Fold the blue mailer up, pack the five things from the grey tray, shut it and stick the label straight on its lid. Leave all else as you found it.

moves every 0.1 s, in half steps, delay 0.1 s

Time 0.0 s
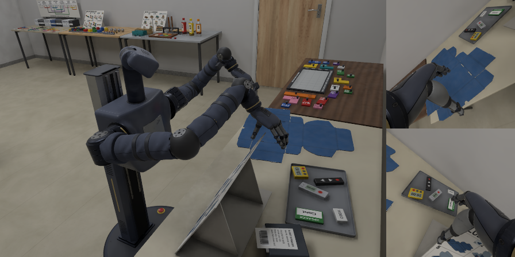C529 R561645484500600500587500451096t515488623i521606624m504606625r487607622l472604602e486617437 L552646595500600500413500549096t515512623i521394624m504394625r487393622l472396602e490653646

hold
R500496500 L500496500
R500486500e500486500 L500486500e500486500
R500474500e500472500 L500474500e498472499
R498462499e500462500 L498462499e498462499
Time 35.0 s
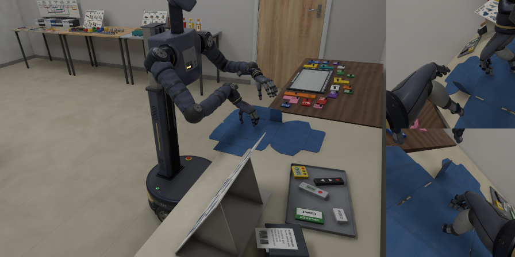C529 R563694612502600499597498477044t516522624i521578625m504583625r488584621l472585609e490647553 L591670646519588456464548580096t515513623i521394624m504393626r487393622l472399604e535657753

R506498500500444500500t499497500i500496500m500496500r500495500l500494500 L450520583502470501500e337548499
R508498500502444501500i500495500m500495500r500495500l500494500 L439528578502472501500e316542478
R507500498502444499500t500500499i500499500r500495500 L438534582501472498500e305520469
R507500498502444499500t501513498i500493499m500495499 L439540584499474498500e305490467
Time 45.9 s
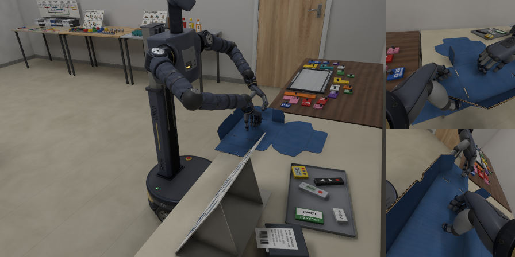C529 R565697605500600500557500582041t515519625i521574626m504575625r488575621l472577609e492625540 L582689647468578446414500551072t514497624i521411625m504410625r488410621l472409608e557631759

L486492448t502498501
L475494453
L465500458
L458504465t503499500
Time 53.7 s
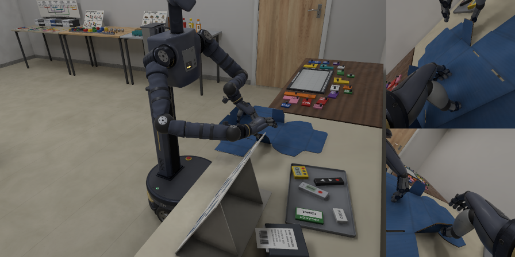C529 R579680565559573534563431536061t515508624i521584625m504585625r488585622l472587609e459653544 L561697609501600499414502550075t513499624i521409626m504409625r487408621l472407608e565658700

R538494555492500514500t501503501
R536508555492500514500
R534520552492500514500
R530532547494500513500
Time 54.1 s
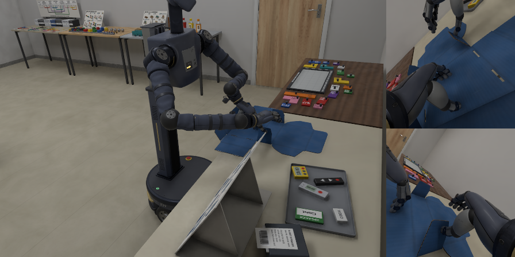C529 R586681577551581529570441540060t515510625i521584625m504585625r488585622l472587609e469646541 L561697609501600499414502550075t513499624i521409626m504409625r487408621l472407608e565658699

R528542540495500511500
R520542529496500507500
R513534519497502503500t501500499
R506522508 L499518504501500498500
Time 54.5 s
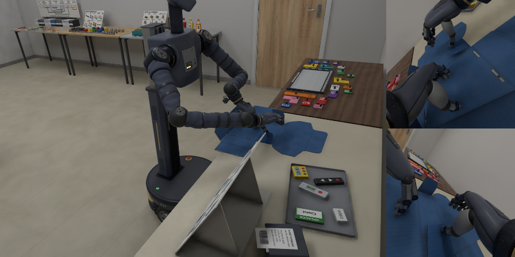C529 R590688583547584527573446542059t515511625i521584625m504585625r488585622l472587609e475646543 L561697609501600499414501550075t514499624i521409626m504409625r487408621l472407608e565658699

R502508501499500502500
Rt500499500
R502502499
Rt500498500
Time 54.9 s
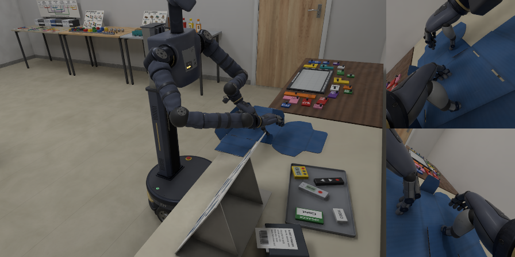C529 R591690584546585526574447542059t516511624i521584625m504585625r488585622l472587609e476647544 L561697609501600499414501550075t514499624i521409626m504409625r487408621l472407608e565658700

R499484496t499491500i500507500m500506500r500507500l501504500
R495446488t499480499i500515500m500515500r500515500l500510497e493456467
R491416481502502501500t500475497i500514500m500522499r500522499l499518492e492428452
R485408479507508506500t500473492i500524493m500523495r500521495l499522487e488414448
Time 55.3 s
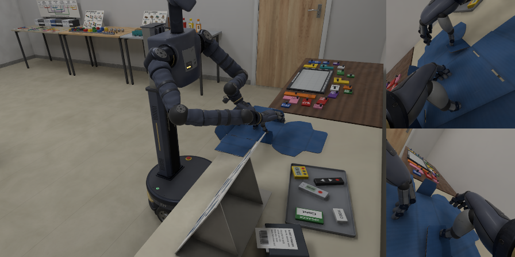C529 R590682582546585526574447542083t515497624i521596626m504595625r487596622l473594607e476643541 L561697609501600499414501550075t514499624i521409626m504409625r487408621l472407608e565658700

R484424485512514510500t502481491i500521490m500520492r500519492l500517489e491410453 L499514504
R484454489515518513500t501489493e496412463 L499504504
R486476492516520515500t498496497i500507495m500507496r500508495l500506495e497432476 L499492504
R483480495518520516500t499499499 L501482502501502498500t501498501i500504500m500503501r500508500l500506502
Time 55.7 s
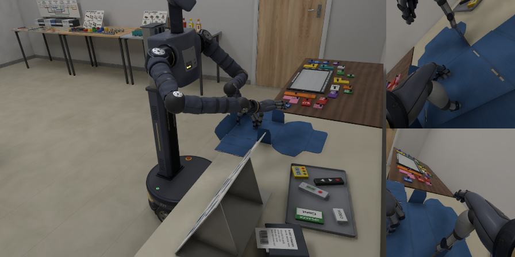C529 R586669579543586528582450529096t516474615i521618616m504618618r487618614l472614595e474623531 L561697610501600499414501550075t515498624i521409626m504408625r487408621l472407608e565658700

R478482496521526519500r500502499 L503482497498520499500t500487501i500509500m500506500l500508502
R477482493527532523500 L504492493498542499500t501475499i500515499m500509499
R476486491528536525500 L506498493500554500500t500496500i500503500m500505500r500504500l500506500
R478486491528538525500 L508500494500556500500t500499499i500505500m500510500r500505500l500509500e534460533
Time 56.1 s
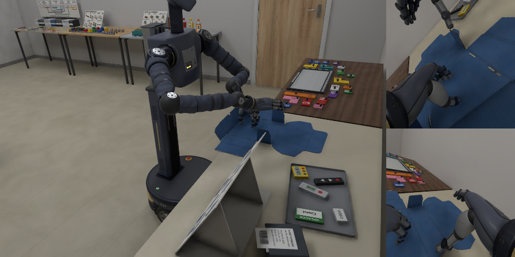C529 R581664577536586535592460503096t515474615i521619615m504620617r487621613l472617592e469624529 L562695609501600499426502567049t516481625i521420625m504415625r488416621l472415610e567655702

R477488493529538523500 L509500492500556500500t499500500m500501501r500507500l500506500
R475488493529536523500 L507500492500556500500t501482497i500511499m500502500
R476492491528536525500 L506498493498556501500t500497500i500504500m500505500r500505500l500502500
R480498490526534525500 L506498493498556501500t500501500m500505500
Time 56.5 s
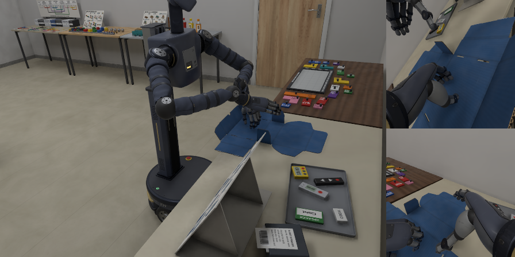C529 R575661576531584545593484466096t515474615i521619615m504620617r487621613l472617592e463629530 L564695607501600499465502594036t516474623i521427625m504421625r488423621l472422610e575645709

R496518486523528520500 L509500492500556500500m500505500
R512538481518522516500 L509500492500556500500
R513532485510512509500 L509500492499556502500
L509498492499556502500
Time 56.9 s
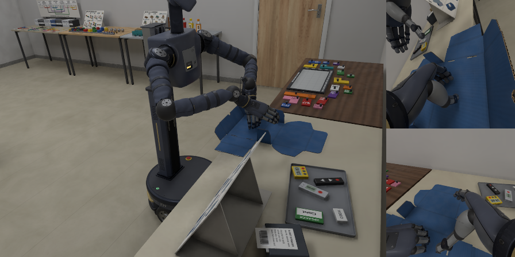C529 R576667572530581551586500450096t515474615i521619615m504620617r487621613l472617592e464632531 L565695605500600499507501600040t515480624i521426626m504425625r488425621l472423610e581636708

L506498493500556500500
L504500493500552500500
L504510495499534502500
L503522497
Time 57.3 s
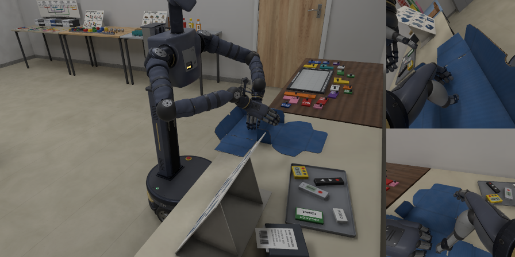C529 R576667573530581551586500450096t515474615i521619615m504620617r487621613l472617592e464632531 L566695604499600499540502592040t515480624i521426626m504426625r488425621l472423610e583632704

L500530500500502500500
L498528501
L499528504
L499528504t499499501
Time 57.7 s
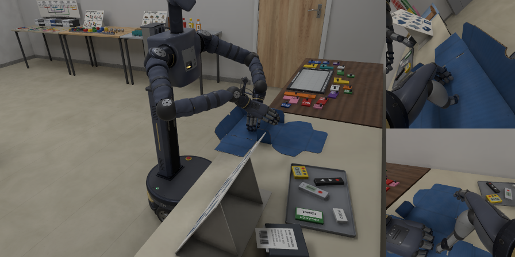C529 R575666573530581551586500450096t515474615i521619615m504620617r487621613l472617592e464632531 L567697603500600498542502591041t515482624i521426626m504426625r488425621l472423610e582633702

hold
Lt499498501
R502502499
hold
Lt499497501
